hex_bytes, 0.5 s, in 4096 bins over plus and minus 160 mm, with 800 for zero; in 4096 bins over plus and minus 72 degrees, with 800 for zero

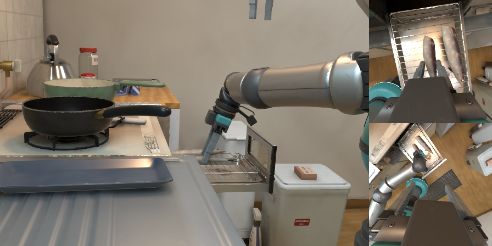R 206 -48 1188, 0 100 0, 60 0 80, 80. L 71 355 1165, -34 94 4, -6 -6 100, 30. Camera 1061, 1 21 98, 100 -4 0

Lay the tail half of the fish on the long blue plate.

8008008008008008000008A17B06237ED80A805A57
